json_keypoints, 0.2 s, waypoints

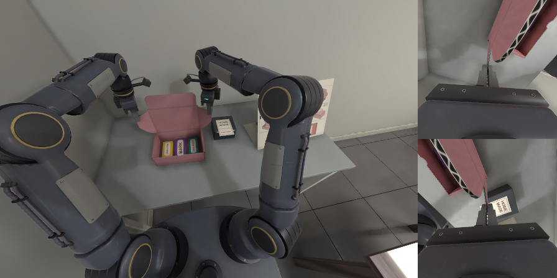R 532 -106 197, -2 -4 -100, 94 -35 -1, 2. L 545 217 197, -2 4 -100, -96 -28 1, 2. Base. Camera 47 -13 623, 61 -11 -79, -18 -98 0
{"right": {"points": [535.0, -102.3, 316.7, 521.9, -102.6, 196.9, 542.5, -110.3, 196.7]}, "left": {"points": [547.6, 212.4, 316.7, 534.8, 213.6, 196.9, 555.9, 219.8, 196.7]}, "base": [0.0, 0.0, 0.000]}

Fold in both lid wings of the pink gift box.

{"right": {"points": [531.6, -102.4, 316.0, 520.4, -101.4, 196.1, 537.8, -111.4, 196.1]}, "left": {"points": [544.0, 205.2, 316.9, 531.8, 204.5, 197.1, 550.0, 213.4, 196.9]}, "base": [0.0, -0.1, 0.000]}
